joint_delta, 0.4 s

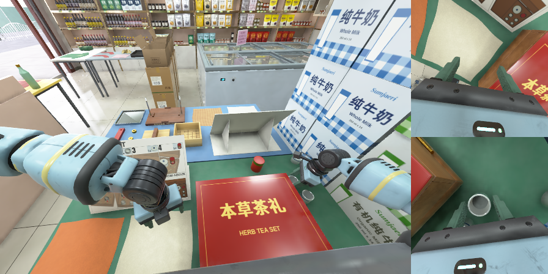R joints 49 66 -44 86 82 -65 -52, 464 -457 37, 15 24 -96, 87 -50 1, 58. L joints 118 29 -113 130 82 -71 121, 324 99 163, 0 0 -100, 35 -94 0, 85. Torso joints 459. Base. Head -6 42. Camera 163 -8 632, 74 -7 -67, -10 -100 0

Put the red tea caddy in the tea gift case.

R530525485531511483523500 B500500500
